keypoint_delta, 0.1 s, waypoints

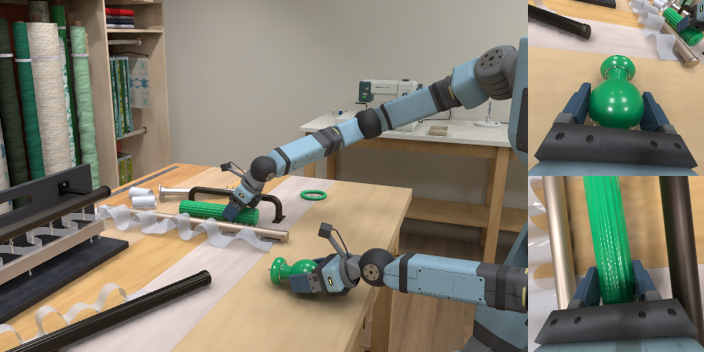R -95 513 1428, -54 82 19, 33 0 94, 49. L 90 509 1001, -80 35 48, 51 -1 86, 72. Camera 546, 0 27 96, 100 0 0

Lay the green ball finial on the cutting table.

R500500500494500483506500517 L500501500511498518489501482
